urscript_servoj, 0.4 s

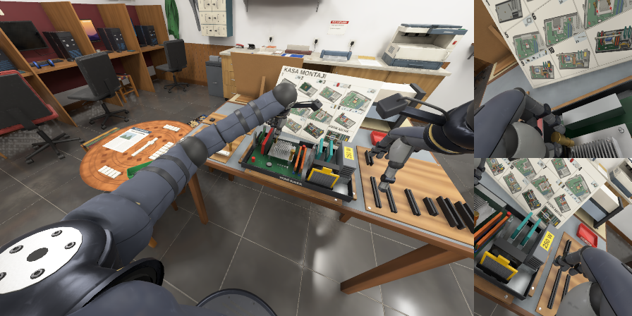R joints 105 47 -80 119 -106 92 -109, 499 -151 996, 0 0 -100, 100 0 0, 96, tips 15 -12 123, 21 106 124, 4 106 125, -13 107 122, -28 104 102. L joints 73 17 -53 75 31 -94 54, 695 128 891, 1 0 -100, -96 -28 -1, 0, tips 9 -35 125, 24 -56 126, 6 -45 69, -10 -41 62, -21 -40 56. Torso joints 546. Base. Camera 125 36 1263, 66 32 -68, 44 -90 0
servoj([1.8398, 0.8159, -1.3930, 2.0746, -1.8427, 1.6058, -1.9103]) # right
rq_move(0) # right
set_thumb([0.015, -0.012, 0.123]) # right
set_index([0.021, 0.106, 0.124]) # right
set_middle([0.004, 0.106, 0.125]) # right
set_ring([-0.013, 0.107, 0.122]) # right
set_little([-0.028, 0.104, 0.102]) # right
servoj([1.2705, 0.2983, -0.9173, 1.3049, 0.5377, -1.6478, 0.9353]) # left
rq_move(255) # left
set_thumb([0.009, -0.035, 0.125]) # left
set_index([0.024, -0.056, 0.126]) # left
set_middle([0.006, -0.045, 0.069]) # left
set_ring([-0.010, -0.041, 0.062]) # left
set_little([-0.021, -0.040, 0.056]) # left
set_torso([0.546])
set_base([0.000, 0.000, 0.0000])

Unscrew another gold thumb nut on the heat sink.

rq_move(242) # left
set_thumb([0.005, -0.032, 0.125]) # left
set_index([0.025, -0.061, 0.126]) # left
set_middle([0.006, -0.045, 0.068]) # left
set_base([0.000, 0.000, 0.0001])
